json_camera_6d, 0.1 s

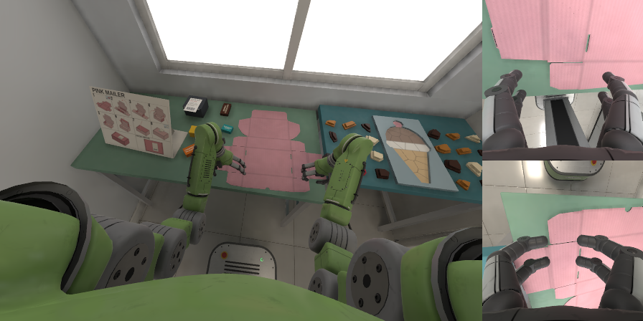R 317 81 762, -24 50 84, -97 -21 -15, 39, tips 18 -28 130, 18 28 130, -18 28 130, -18 -28 131. L -56 45 784, 23 53 81, 97 -6 -24, 126, tips 18 70 147, 18 -71 147, -18 -71 147, -18 71 147. Base. Head 6 58. Camera 1556, 0 -53 -85
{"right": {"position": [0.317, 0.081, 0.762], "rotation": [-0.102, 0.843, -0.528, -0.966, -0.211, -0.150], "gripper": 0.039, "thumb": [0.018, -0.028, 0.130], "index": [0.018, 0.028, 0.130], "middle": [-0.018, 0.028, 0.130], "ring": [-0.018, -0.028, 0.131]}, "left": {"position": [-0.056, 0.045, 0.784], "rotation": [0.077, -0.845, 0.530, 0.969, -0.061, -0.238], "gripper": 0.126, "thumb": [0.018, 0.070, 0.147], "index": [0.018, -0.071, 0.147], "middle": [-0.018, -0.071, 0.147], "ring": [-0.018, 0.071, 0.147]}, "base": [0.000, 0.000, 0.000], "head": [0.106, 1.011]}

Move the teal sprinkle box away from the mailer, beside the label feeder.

{"right": {"position": [0.317, 0.081, 0.762], "rotation": [-0.102, 0.843, -0.529, -0.966, -0.211, -0.150], "gripper": 0.039, "thumb": [0.018, -0.028, 0.130], "index": [0.018, 0.028, 0.130], "middle": [-0.018, 0.028, 0.130], "ring": [-0.018, -0.028, 0.131]}, "left": {"position": [-0.060, 0.029, 0.789], "rotation": [-0.060, -0.840, 0.539, 0.979, -0.155, -0.133], "gripper": 0.105, "thumb": [0.018, 0.060, 0.147], "index": [0.018, -0.060, 0.147], "middle": [-0.018, -0.060, 0.147], "ring": [-0.018, 0.060, 0.147]}, "base": [0.000, 0.000, 0.000], "head": [0.106, 1.011]}
